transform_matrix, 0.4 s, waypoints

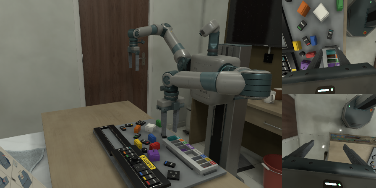R 382 -501 256, 0 0 -100, 0 100 0, 128. L 502 259 75, 0 -1 -100, -99 -12 0, 56. Base. Camera 1018 1086 545, -39 -88 -28, -92 40 1
right matrix: -1.000 0.000 -0.001 0.382 0.000 1.000 0.001 -0.501 0.001 0.001 -1.000 0.256; gripper: 0.128
left matrix: 0.119 -0.993 0.000 0.502 -0.993 -0.119 -0.006 0.259 0.006 0.001 -1.000 0.075; gripper: 0.056
base: 0.000 0.000 0.000

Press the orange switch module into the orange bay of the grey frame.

right matrix: -1.000 0.000 -0.001 0.383 0.000 1.000 0.002 -0.502 0.001 0.002 -1.000 0.255
left matrix: 0.540 -0.842 -0.004 0.563 -0.842 -0.540 -0.004 0.153 0.001 0.005 -1.000 0.080
